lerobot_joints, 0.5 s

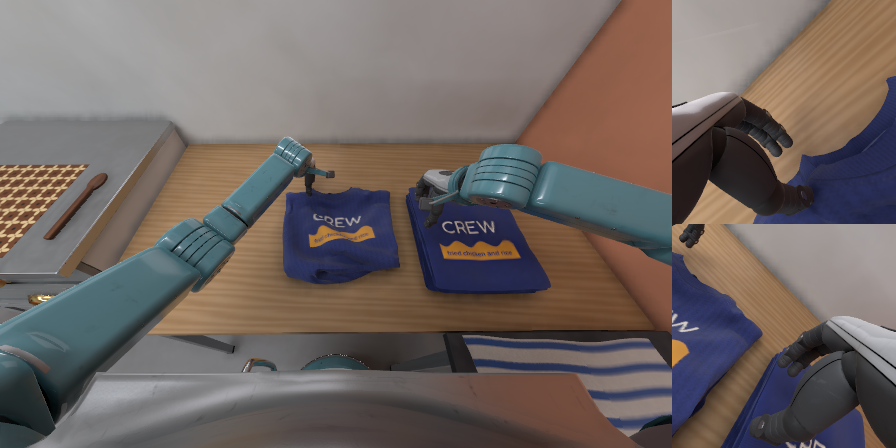R joints 70 55 -72 130 40 -84 71, 458 -202 963, 0 0 -100, 100 1 0, 60, tips 15 9 125, 21 84 125, 4 84 126. L joints 56 1 -40 55 10 -64 35, 656 84 840, 0 0 -100, -100 0 0, 46, tips 15 -16 124, 21 -77 125, 4 -78 125. Torso joints 318. Base. Head 0 55. Camera 136 0 1363, 57 0 -82, 0 -100 0
{"right_j1.pos": 69.5, "right_j2.pos": 55.0, "right_j3.pos": -72.1, "right_j4.pos": 129.7, "right_j5.pos": 40.2, "right_j6.pos": -83.7, "right_j7.pos": 71.3, "right_grip.pos": 62, "right_thumb_x.pos": 15.1, "right_thumb_y.pos": 9.3, "right_thumb_z.pos": 124.6, "right_index_x.pos": 21.0, "right_index_y.pos": 84.0, "right_index_z.pos": 125.3, "right_middle_x.pos": 3.9, "right_middle_y.pos": 84.2, "right_middle_z.pos": 125.7, "left_j1.pos": 55.8, "left_j2.pos": 1.4, "left_j3.pos": -40.1, "left_j4.pos": 54.7, "left_j5.pos": 9.6, "left_j6.pos": -63.6, "left_j7.pos": 35.0, "left_grip.pos": 48, "left_thumb_x.pos": 14.8, "left_thumb_y.pos": -16.2, "left_thumb_z.pos": 124.2, "left_index_x.pos": 21.2, "left_index_y.pos": -77.4, "left_index_z.pos": 125.4, "left_middle_x.pos": 4.1, "left_middle_y.pos": -77.9, "left_middle_z.pos": 125.5, "t1.pos": 318.5, "forward.pos": 0.0, "left.pos": 0.0, "turn_left.pos": 0.0, "pan.pos": 0.1, "tilt.pos": 54.9}

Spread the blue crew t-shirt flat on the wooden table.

{"right_j1.pos": 69.5, "right_j2.pos": 54.9, "right_j3.pos": -72.1, "right_j4.pos": 129.7, "right_j5.pos": 40.2, "right_j6.pos": -83.7, "right_j7.pos": 71.3, "right_grip.pos": 63, "right_thumb_x.pos": 15.3, "right_thumb_y.pos": 9.0, "right_thumb_z.pos": 124.6, "right_index_x.pos": 20.9, "right_index_y.pos": 83.7, "right_index_z.pos": 125.3, "right_middle_x.pos": 4.0, "right_middle_y.pos": 84.4, "right_middle_z.pos": 125.7, "left_j1.pos": 55.6, "left_j2.pos": 1.2, "left_j3.pos": -40.2, "left_j4.pos": 53.6, "left_j5.pos": 9.4, "left_j6.pos": -62.5, "left_j7.pos": 35.0, "left_grip.pos": 48, "left_thumb_x.pos": 14.7, "left_thumb_y.pos": -16.4, "left_thumb_z.pos": 124.2, "left_index_x.pos": 21.2, "left_index_y.pos": -78.1, "left_index_z.pos": 125.9, "left_middle_x.pos": 4.1, "left_middle_y.pos": -77.8, "left_middle_z.pos": 125.5, "t1.pos": 318.5, "forward.pos": -0.1, "left.pos": -0.1, "turn_left.pos": 0.0, "pan.pos": 0.1, "tilt.pos": 54.9}
